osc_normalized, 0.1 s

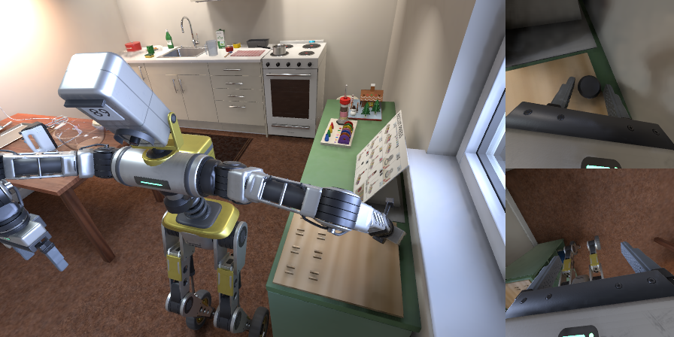R 373 -155 306, 0 0 -100, 0 -100 0, 110. L -164 690 35, -58 34 -74, 50 86 0, 54. Base. Camera 578 517 831, -74 -32 -59, -33 94 -10

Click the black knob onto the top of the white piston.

[0.000, 0.000, 0.000, 0.000, 0.000, 0.000, -1.00, 0.000, 0.000, 0.000, 0.000, 0.000, 0.000, 0.75, 0.000, 0.000, 0.000]
